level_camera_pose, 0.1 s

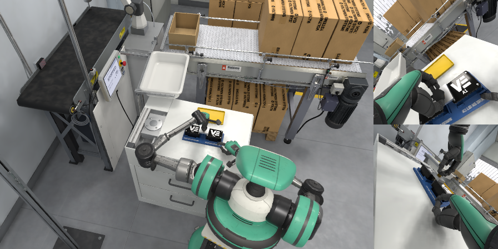R 239 1434 964, -16 94 29, -46 -33 82, 0, tips 32 78 95, 28 110 121, 5 40 64, -10 37 58, -22 37 54. L 115 1338 1076, 0 100 0, -27 0 -96, 29, tips 18 -25 124, 23 -70 125, 5 -68 125, -10 -41 57, -22 -40 52. Base. Camera 1433, 1 77 63, 100 -1 0
R560859491484594529454467582000t500500500i500500500m500500500r500500500l500500500 L529834519500600500473500404029t500500500i500500500m500500500r500500500l500500500 B500500500

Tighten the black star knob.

Ri500496502 L529835519500600500473500404032t499501500i500498500m500499500r500499500l500500501
